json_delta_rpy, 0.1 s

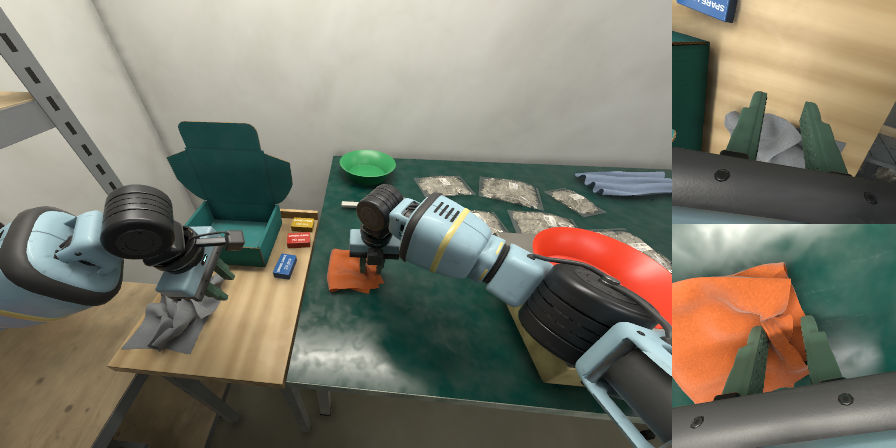R 605 -48 17, 7 -1 -100, 1 -100 1, 30. L 464 245 114, 22 -11 -97, -98 -2 -22, 30. Base. Head 5 42. Camera 214 7 517, 74 6 -67, 9 -100 0

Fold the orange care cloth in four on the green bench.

{"right": {"position": {"x": -0.1, "y": 0.0, "z": 5.1}}}
